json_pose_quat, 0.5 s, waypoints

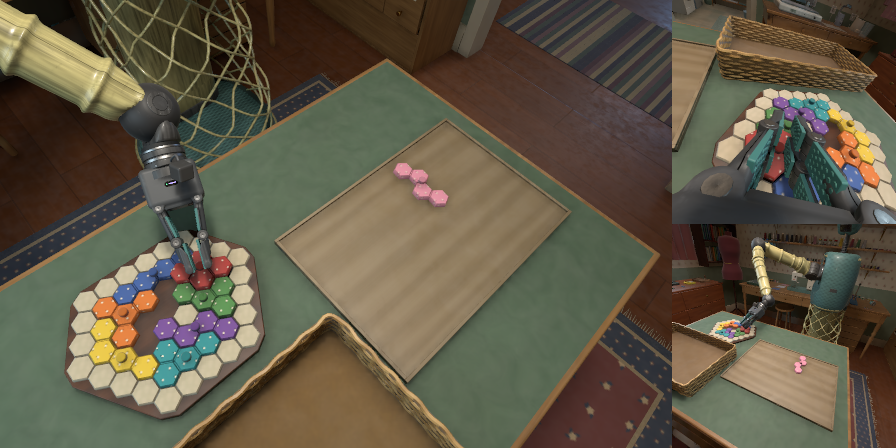R 797 -508 72, 77 -36 -52, -42 -91 1, 13. Camera 1124 -614 676, -31 43 -85, 74 67 7
{"arm": {"position": [0.797, -0.508, 0.072], "rotation": [0.109, 0.853, -0.186, 0.476], "gripper": 0.013}}

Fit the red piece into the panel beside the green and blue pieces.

{"arm": {"position": [0.797, -0.508, 0.062], "rotation": [0.106, 0.854, -0.189, 0.473], "gripper": 0.003}}
